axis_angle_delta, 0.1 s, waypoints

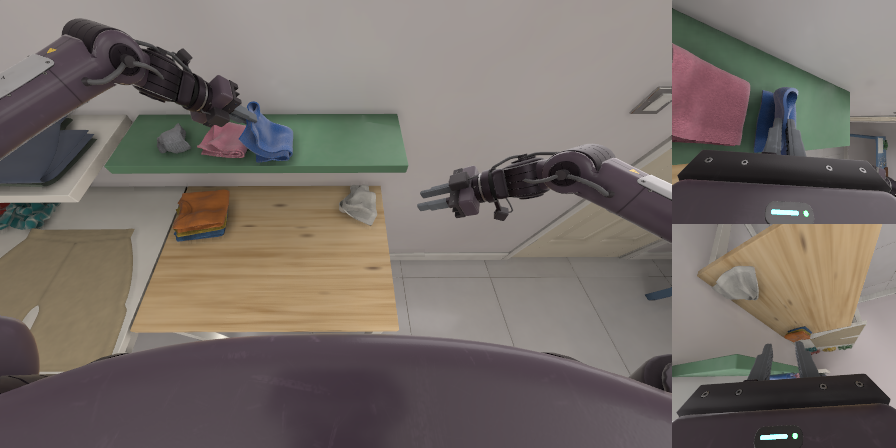R 503 -225 339, 25 70 -67, -94 34 0, 32. L 675 215 449, 47 -49 -74, -1 -84 55, 6. Base. Head 0 58. Camera 126 -1 836, 53 0 -85, 0 -100 0

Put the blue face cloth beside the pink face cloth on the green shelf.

right position: 0.0 0.0 0.0; rotation: -0.37 -0.89 0.27 0.2
left position: 0.6 -2.1 0.6; rotation: -0.90 0.23 -0.37 1.0; gripper: 0.5
base: 0.0 0.1 0.0
head: -0.2 0.0
